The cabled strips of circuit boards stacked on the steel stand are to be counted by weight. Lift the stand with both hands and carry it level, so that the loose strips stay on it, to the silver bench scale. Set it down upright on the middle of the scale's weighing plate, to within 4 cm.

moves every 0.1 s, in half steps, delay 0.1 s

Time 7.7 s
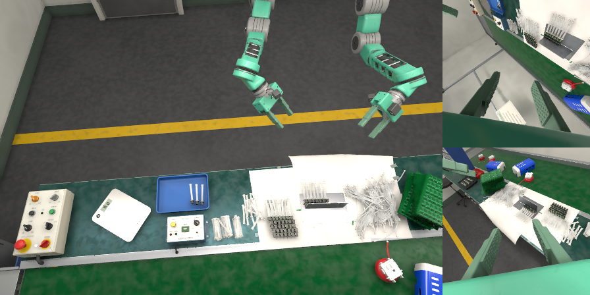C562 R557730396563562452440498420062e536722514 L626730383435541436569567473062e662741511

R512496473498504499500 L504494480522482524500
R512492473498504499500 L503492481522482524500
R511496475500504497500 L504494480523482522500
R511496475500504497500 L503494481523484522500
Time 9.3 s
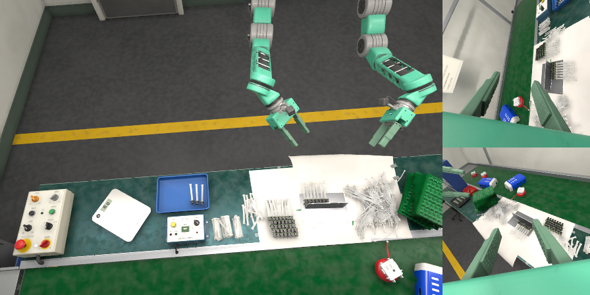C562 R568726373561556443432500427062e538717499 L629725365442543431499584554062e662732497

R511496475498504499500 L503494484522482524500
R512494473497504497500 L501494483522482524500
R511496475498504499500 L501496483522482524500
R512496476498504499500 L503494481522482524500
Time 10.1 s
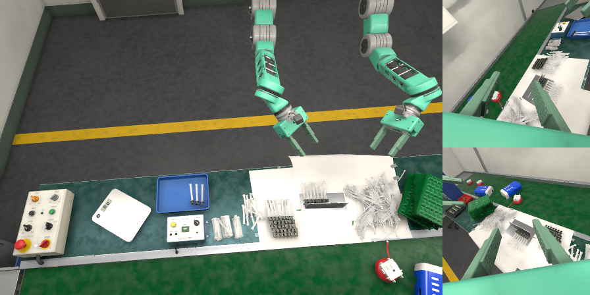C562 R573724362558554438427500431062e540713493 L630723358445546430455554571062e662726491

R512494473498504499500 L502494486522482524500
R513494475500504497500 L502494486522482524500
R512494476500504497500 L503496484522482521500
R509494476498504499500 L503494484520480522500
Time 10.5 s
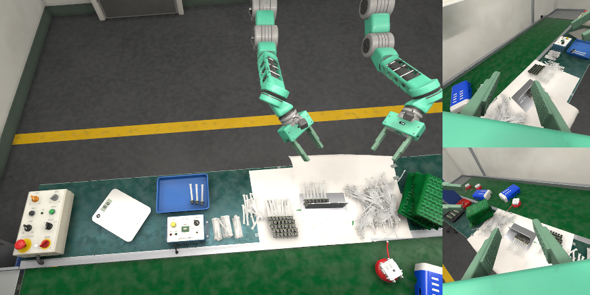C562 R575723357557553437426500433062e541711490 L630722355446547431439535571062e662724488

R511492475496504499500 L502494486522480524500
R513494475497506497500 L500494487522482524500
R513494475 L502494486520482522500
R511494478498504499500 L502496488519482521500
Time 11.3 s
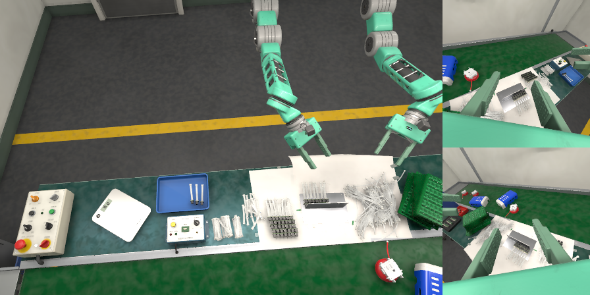C562 R579720349555550433423500437062e543707484 L631720350448550431420500560062e662718484

hold
R500504500 L500504500
R500512500e500516500 L500512500e500512500
R500522500e500528500 L500522500e500522500
R500530500e500534500 L500532500e500532500
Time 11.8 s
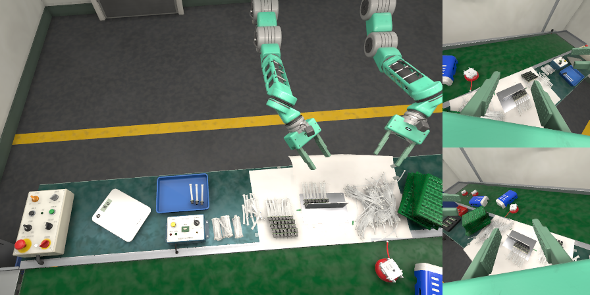C562 R579722349555550433423500437062e543708484 L631722350448550431420500560062e662719484

R500534500e500536500 L500536500e500536500
R500544500e500540503 L500544500e500540503
R500550500e500540503 L500548500e500540503
R500544500e500538503 L500542500e500538503
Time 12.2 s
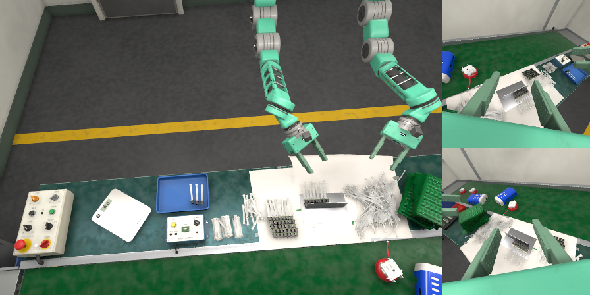C562 R579733349555550433423500437062e543718485 L631732350448550431420500560062e662729484

R500538500e502538501 L500538500e500538500
R500536500e500538500 L500536500e500538500
R500536500e500538500 L500536500e500538500
R500538500e500538500 L500538500e500540500
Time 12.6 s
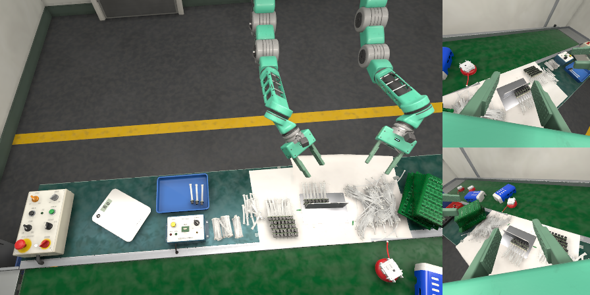C562 R579741349555550433423500437062e543727485 L631741350448550431420500560062e662737484

R500540500e502540501 L500542500e500540500
R500540500e502540501 L500540500e500540500
R502536501e500538500 L500536500e500538500
R500536500e500538500 L500536500e500538500
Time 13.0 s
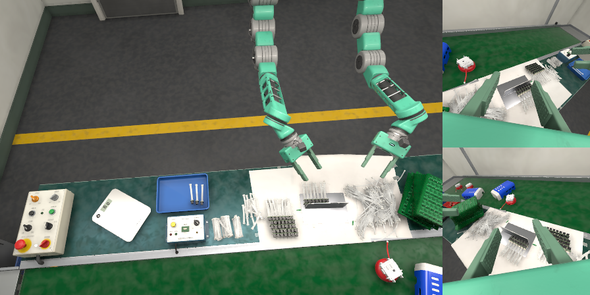C562 R579749349555550433423500437062e543733485 L631748350448550431420500560062e662744484

R500538500e500538500 L500536500e500538500
R500542500e500540500 L500542500e500540500
R500540500e500540500 L500540500e500540500
R500538500e500540500 L500538500e500540500
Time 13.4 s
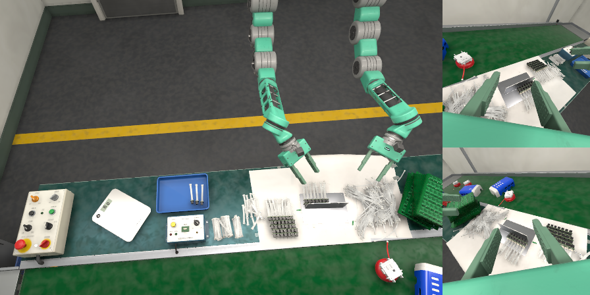C562 R579759349555550433423500437062e543744485 L631758350448550431420500560062e662755484

R500540500e500540500 L500540500e500540500
R500540500e500540500 L500540500e500540500
R500540500e500540500 L500542500e500540500
R500538500e500538500 L500538500e500538500
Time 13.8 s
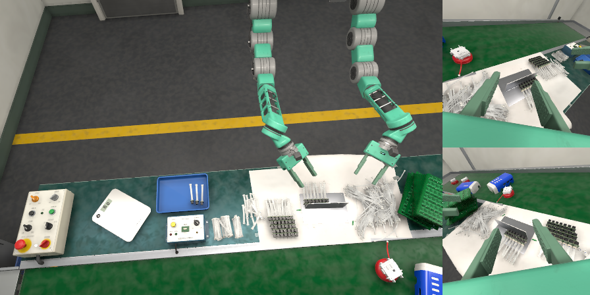C562 R579766349555550433423500437062e543751485 L631766350448550431420500560062e662761484

R500538500e500538500 L500538500e500538500
R500540500e500540500 L500538500e500540500
R500540500e500540500 L500540500e500540500
R500538500e500538500 L500538500e500538500
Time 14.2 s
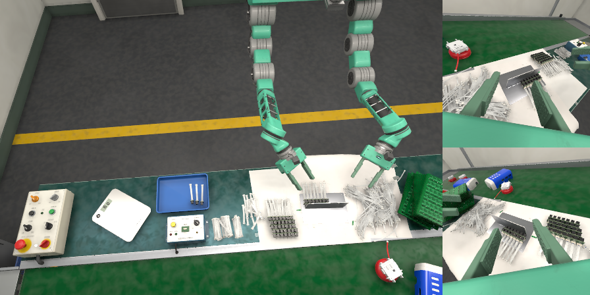C562 R579775349555550433423500437062e543760485 L631775350448550431420500560062e662770484

R500538500e500538500 L500538500e500538500
R500536500e500538500 L500538500e500538500
R500538500e500538500 L500538500e500538500
R500538500e500538500 L500538500e500538500
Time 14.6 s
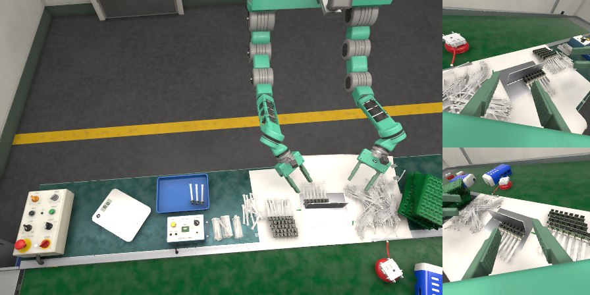C562 R579784349555550433423500437062e543770485 L631784350448550431420500560062e662781484

R500534500e500536500 L500534500e500536500
R500524500e500532500 L500524500e501532498
R500516500e500524500 L500516500e500524497
R500508500
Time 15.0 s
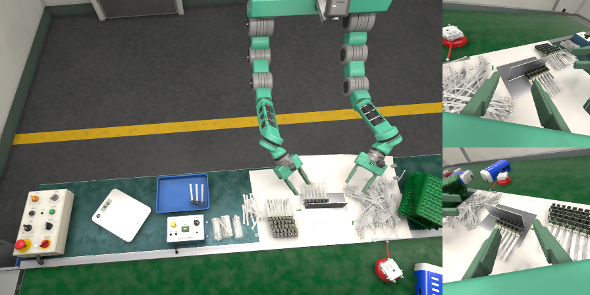C562 R579790349555550433423500437062e543776484 L631790350448550431420500560062e662786484

hold
hold
hold
hold
R518522479 L482522477
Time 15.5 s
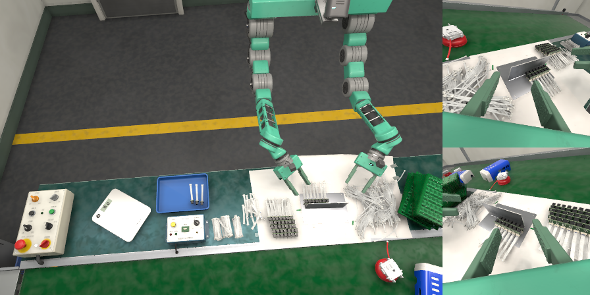C562 R579790349555550433423500437062e543777484 L631790350448550431420500560062e662788484

R534540456500502500500 L466542453
R542546444 L459548443
R537542447 L463544445499502502500
R532540459 L468542457
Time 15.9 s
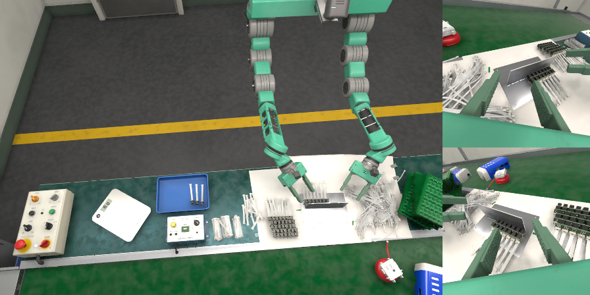C562 R585797342554550433422500437062e546773478 L625797342448550431420500560062e659782479

R522530471500502500485 L478532471500500500485
R515520482 L486520483
R509512489 L492510491
L497506495
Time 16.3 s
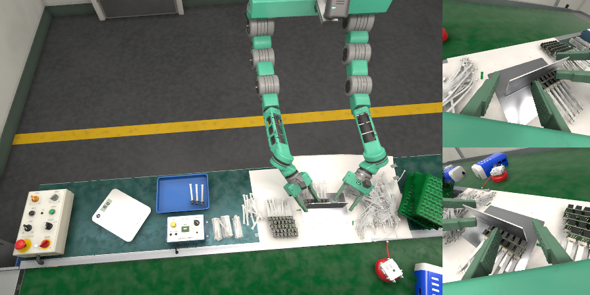C562 R591804334554550432422500438059e549766471 L620804335447550432421500561062e657772473

L498502499
hold
R500498500500500500460 L500500500500500500460
R500500500500500500460 L500500500500500500460
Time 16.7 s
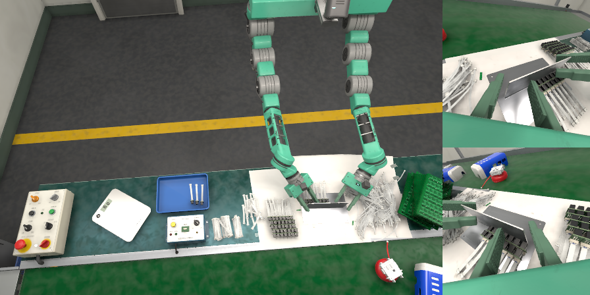C562 R591805334554550432422500438047e549766471 L619805334447550431421500561047e657771472

R500500500499500502460 L500500500500500500460
R500500500500500500465 L500500500500500500465
hold
L501500498500498500500
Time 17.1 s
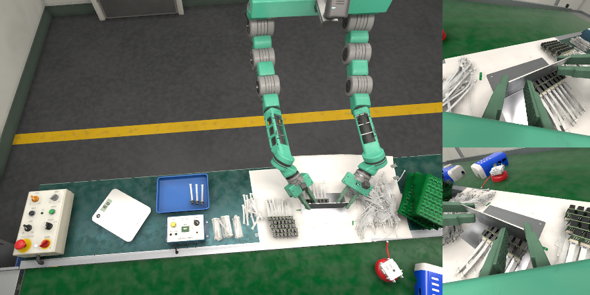C562 R591805334554550433422500437030e549766471 L619805335447550432421500562030e657771472

hold
hold
hold
hold
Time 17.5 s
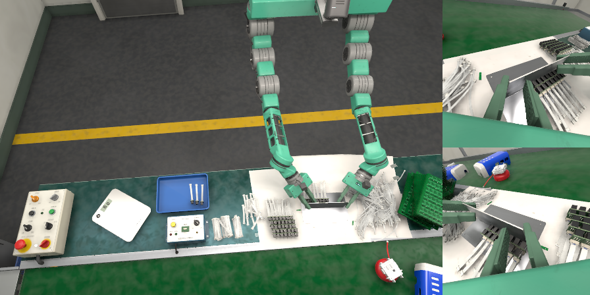C562 R591805335556550434424500435028e548765470 L619805335445550433423500563028e658771472

R500488494 L500488494
R500474494 L500474494
R501450493 L501450493
R499432492 L499432492
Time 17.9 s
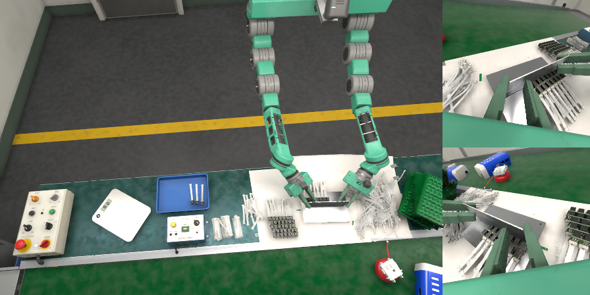C562 R591802335556551434424500435028e548765470 L619802335445550433423499563028e658770472

R499416492 L499416492
R501416493 L501416493
R500426494 L501426493
R500442494 L500442494
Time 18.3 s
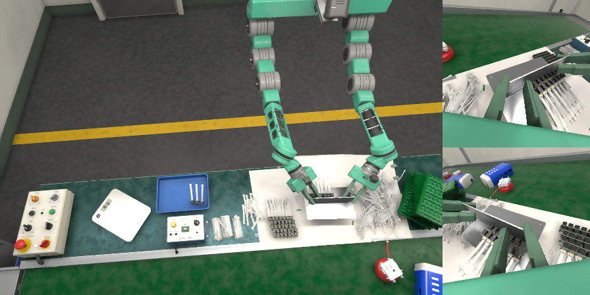C562 R591784335556551434424500435028e548758470 L619784335445550433423500563028e658766471

R500464494 L500464494
hold
hold
hold
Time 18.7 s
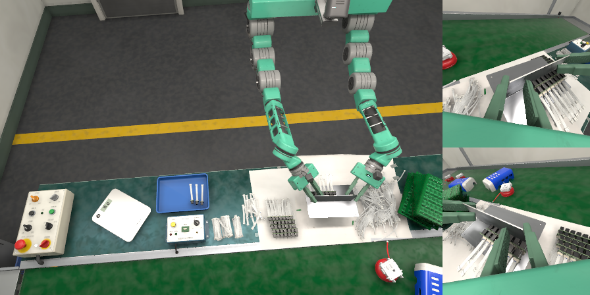C562 R591780335556550434424500435028e548756470 L619780335445550433423500563028e657764470

R501494496
L500494494 B500498500
B500493500
B500488501
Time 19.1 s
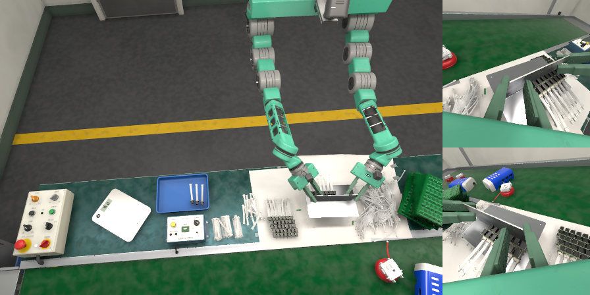C562 R591780335556550434424501435028e547757470 L619780335445550433423500563028e656764470

B500482501
B499477501
B499472501
L497496495 B499468501
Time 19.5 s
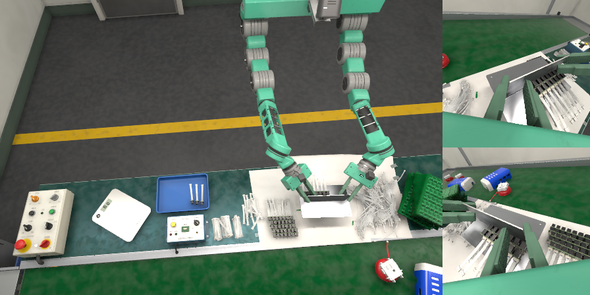C562 R581780335556550434424500435028e538757470 L609780335445550433422500563028e647764471

B500463501
B500459502
B499454502
B499451502
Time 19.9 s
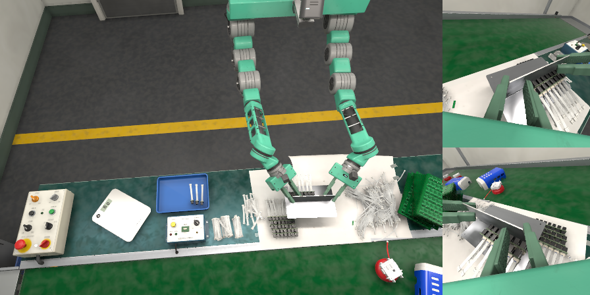C562 R567780334556550435424500435028e525757470 L595780335446550433422500563028e634764471

B499446502
B499444502
B499441503
B499437503
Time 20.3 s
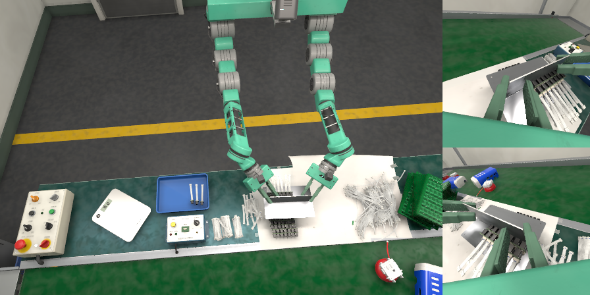C562 R541780334557550435425501434028e496757469 L569780335446550432422500562028e605764471

B499435503
B499433502
B499431502
B499429503
